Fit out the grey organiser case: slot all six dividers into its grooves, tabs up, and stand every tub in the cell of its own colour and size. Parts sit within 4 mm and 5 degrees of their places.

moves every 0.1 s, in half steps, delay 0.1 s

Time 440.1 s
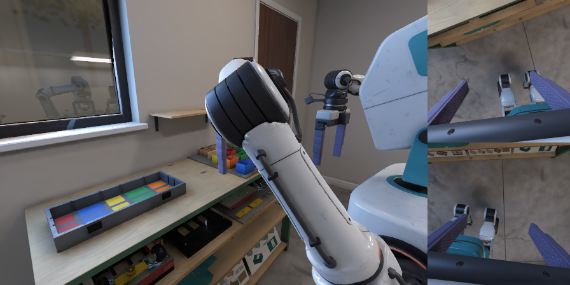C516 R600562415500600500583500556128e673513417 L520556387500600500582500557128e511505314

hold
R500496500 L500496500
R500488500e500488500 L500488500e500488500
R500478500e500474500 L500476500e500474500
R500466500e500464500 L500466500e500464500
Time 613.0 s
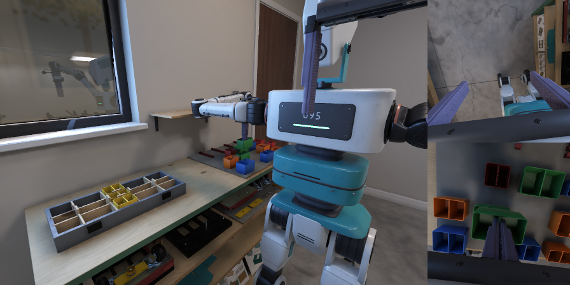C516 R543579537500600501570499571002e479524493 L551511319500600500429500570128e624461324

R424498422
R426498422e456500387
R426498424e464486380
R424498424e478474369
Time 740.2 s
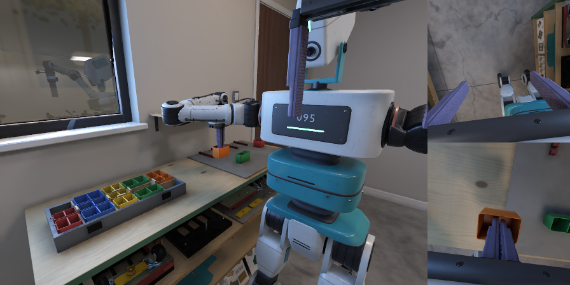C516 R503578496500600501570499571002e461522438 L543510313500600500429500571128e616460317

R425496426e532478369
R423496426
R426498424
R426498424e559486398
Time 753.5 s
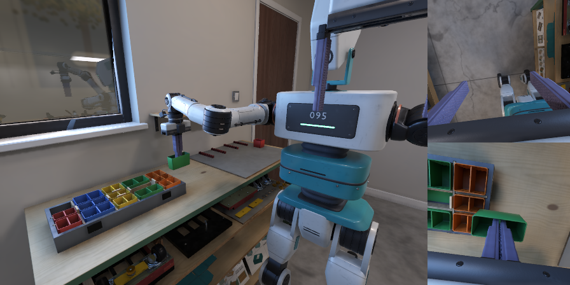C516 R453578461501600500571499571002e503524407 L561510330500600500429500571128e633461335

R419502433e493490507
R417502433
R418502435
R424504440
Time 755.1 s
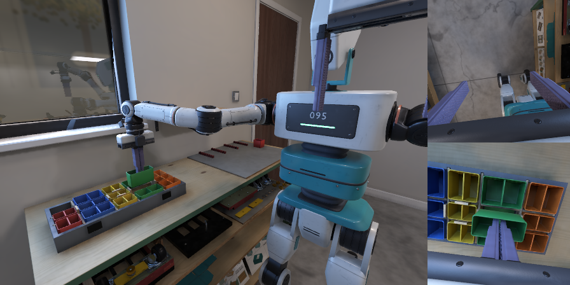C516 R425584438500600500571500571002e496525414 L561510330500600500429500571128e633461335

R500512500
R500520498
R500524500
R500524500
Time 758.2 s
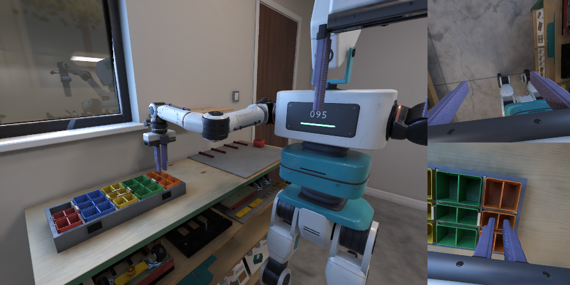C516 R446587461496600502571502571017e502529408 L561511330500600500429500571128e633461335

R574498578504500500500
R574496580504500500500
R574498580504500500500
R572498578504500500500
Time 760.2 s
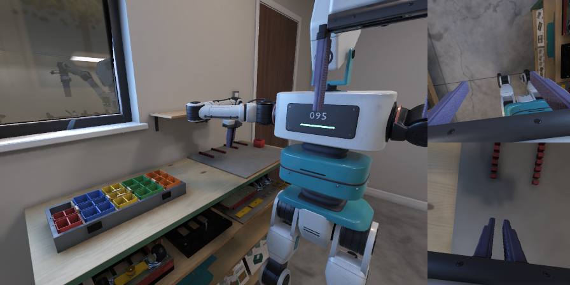C516 R528585546487598511571501571017e482524487 L561510330500600500429500571128e633461335

R574500576506500503500
R572500578506500503500
R572500578506500503500
R572500578506500503500
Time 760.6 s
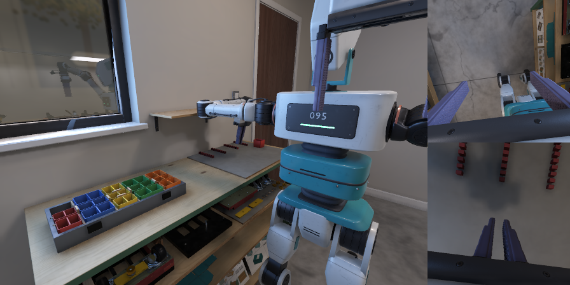C516 R546585565484598515570501571017e494524510 L561510330500600500429500571128e633461335

R572500576506502503500
R572502578506502505500
R572502578506500505500
R572500578508500505500
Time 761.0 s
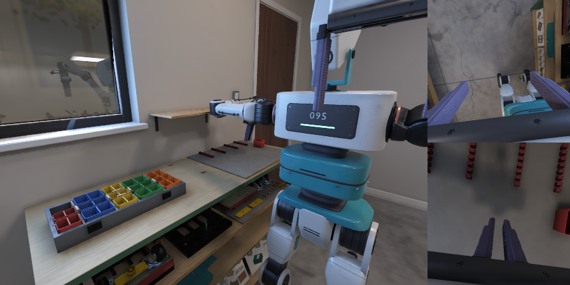C516 R563586582481596518570501571017e511525527 L561510330500600500429500571128e633461335

R570500578508500505500
R570500580508502505500e590496546
R570502580508502505500
R570502580508500505500
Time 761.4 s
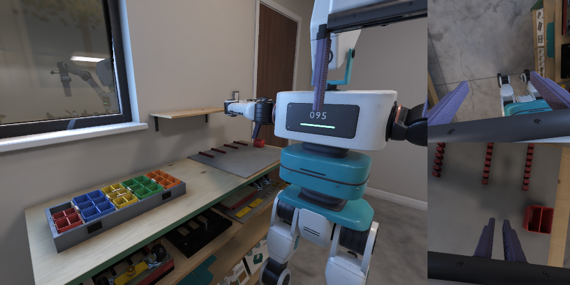C516 R579586600477595521570501571017e532525538 L561511330500600500429500571128e633461335

R566504577508500505500
R551508566508502503500
R529514545
R511514527504502500500
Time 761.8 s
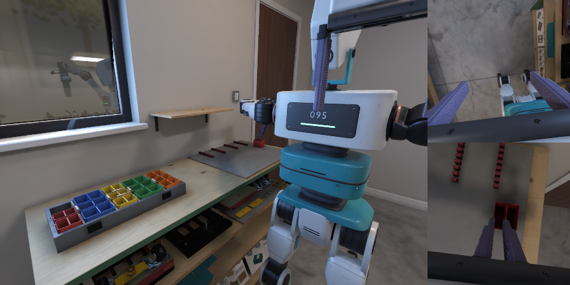C516 R588588611475594524570500571017e552526541 L561510330500600500429500571128e633461335

hold
R500502504502500500500
R498500502
hold
R498506504
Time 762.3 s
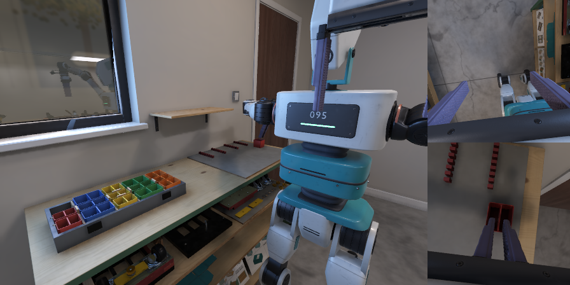C516 R589589612475593525570500571017e554527541 L561510330500600500429500571128e633461335

R493516509
R491528513
R489538513500498500500
R491538511
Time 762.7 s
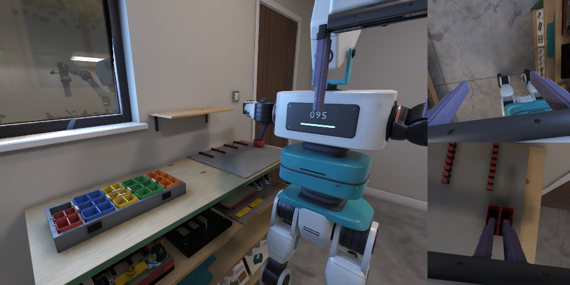C516 R587594615475593525570500571017e555529541 L561510330500600500429500571128e633461335

R491534509
R493522507
R496510504
hold
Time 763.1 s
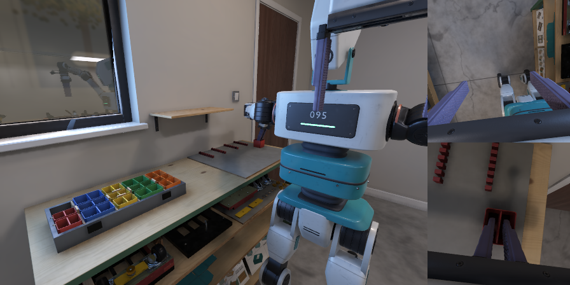C516 R585600616474593525570500572017e556531541 L561510330500600500429500571128e633461335

hold
R500500500500500500483
hold
hold
hold
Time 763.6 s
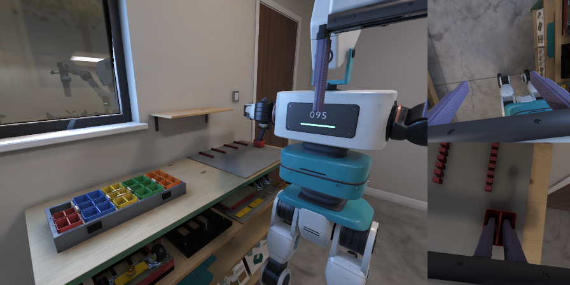C516 R585600616474593525570500572002e556531541 L561510330500600500429500571128e633461335

hold
hold
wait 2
R500488500
R500472500
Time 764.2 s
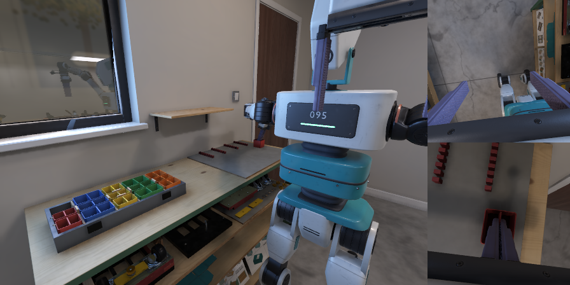C516 R585599616474593525570500572002e556531541 L561510330500600500429500571128e633461335

R500456500
R500444500
R500438498
R500440498
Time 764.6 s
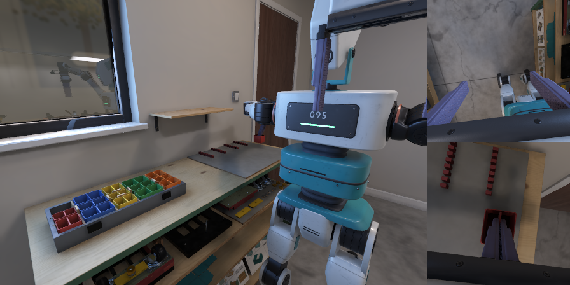C516 R585586616475593525570500571002e555526541 L561510330500600500429500571128e633461335

R500452500
R500468500
R500484500
hold
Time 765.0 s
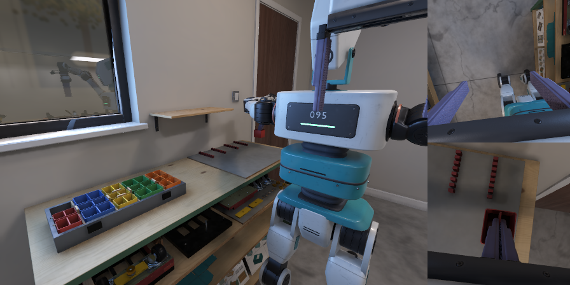C516 R585580616474593525570500572002e555523541 L561510330500600500429500571128e633461335

hold
hold
B504500500
B514500501
B528500501
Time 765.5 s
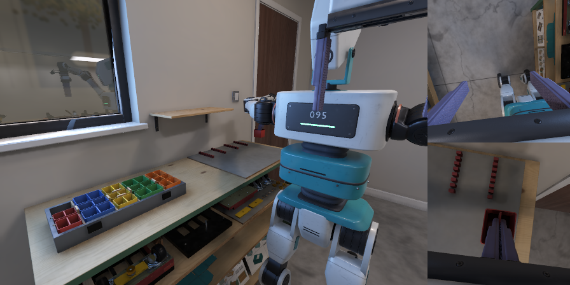C516 R583581614474593525570501572002e554523539 L559510328500600500429500571128e632461333

B541500502
B551500503
B557500503
B559500502
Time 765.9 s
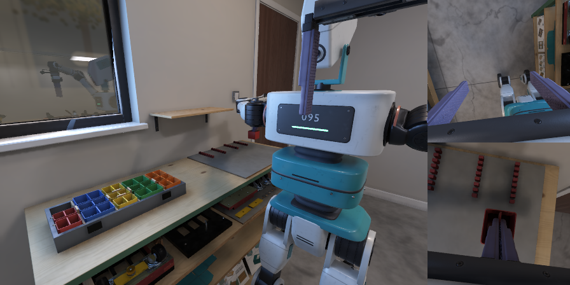C516 R564580597474593525569500572002e538523524 L543510310500600500429500570128e618461318

B557500502
B550500503
B541500502
B528500501
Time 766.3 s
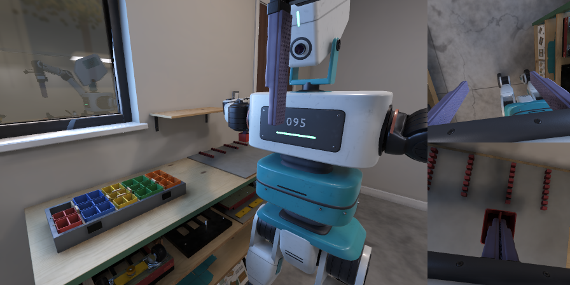C516 R548580581474593525569500573002e521523507 L528511295500600500428500570128e602461302

B514500501
hold
hold
hold
